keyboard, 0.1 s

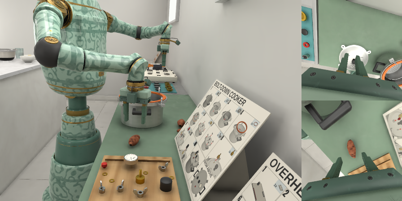R -49 318 864, 0 100 1, 95 0 -32, 60. L 88 170 1476, 0 100 0, 1 0 -100, 22. Base. Camera 422, 1 27 96, 100 -4 0

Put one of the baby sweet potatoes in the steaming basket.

R> f7
